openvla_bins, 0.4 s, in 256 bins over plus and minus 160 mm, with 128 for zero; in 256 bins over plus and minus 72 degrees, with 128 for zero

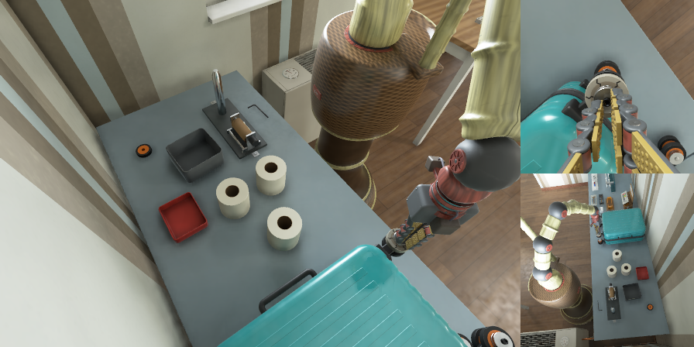R 320 139 637, 1 56 83, 100 6 -5, 8. Base. Camera 828, -2 -56 -83

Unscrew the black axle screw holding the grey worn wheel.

132 127 129 126 78 52 0 128 128 128
